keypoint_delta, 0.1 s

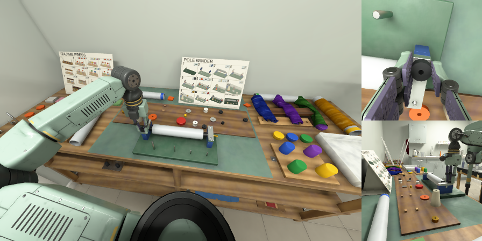R -179 427 378, 0 100 0, -100 0 0, 24. Base. Head 2 45. Camera 530, 0 71 71, 100 0 0

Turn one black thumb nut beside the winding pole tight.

R501499501474500490526500509 B500500500
